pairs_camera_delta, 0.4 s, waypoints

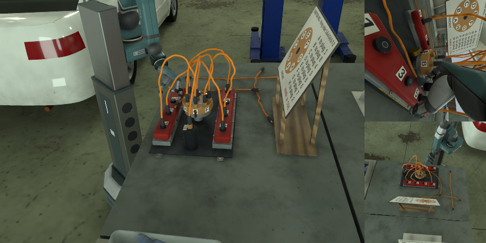R -55 -113 1473, -15 99 -3, 92 13 -37, 52, tips 15 1 124, 15 92 125, 6 44 74. Base. Camera 1660, -7 -83 -55

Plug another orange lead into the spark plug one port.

position x=+7 y=+24 z=+11 rotation rx=-10.9 ry=-4.5 rz=-1.5 grip=+1 thumb thumb_x=+0 thumb_y=+0 thumb_z=+0 index index_x=+0 index_y=+1 index_z=+0 middle middle_x=+0 middle_y=+0 middle_z=+0 | base forward=+0 left=+0 turn_left=+0.0
